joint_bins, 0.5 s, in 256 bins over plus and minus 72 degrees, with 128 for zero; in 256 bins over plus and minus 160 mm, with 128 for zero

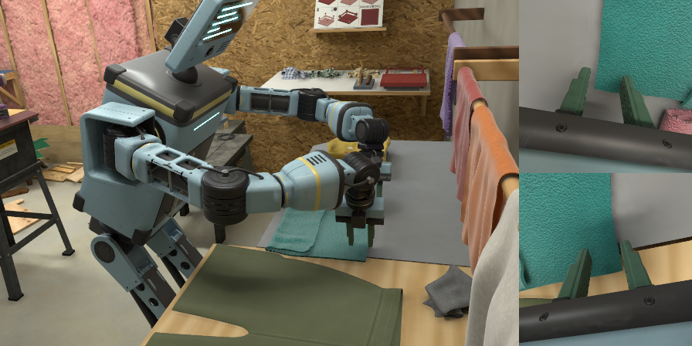R joints 108 27 -84 71 91 -80 -49, 611 -134 881, 0 23 -97, 100 5 1, 35. L joints 108 19 -86 70 90 -78 -38, 607 71 880, 1 -23 -97, -100 -4 0, 36. Torso joints 406. Base. Camera 760 -1219 1512, -32 87 -38, 94 32 -7

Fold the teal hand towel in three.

125 127 128 126 126 131 126 82 125 128 127 128 126 131 128 83 128 128 128 128
